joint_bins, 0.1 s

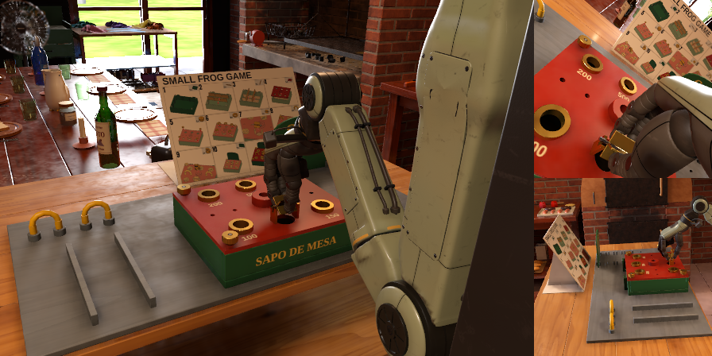R joints -3 -7 137 0 -93 -5, 477 36 129, 1 -6 -100, 99 12 0, 11, tips 19 40 148, 31 69 150, 7 72 149, -14 51 67. Torso joints 791. Base. Camera -288 308 522, 88 -27 -39, -28 -96 3

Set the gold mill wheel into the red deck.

128 127 129 128 129 128 0 128 128 128 128 128 128 128 128 128 128 128 128 128 128 128 128
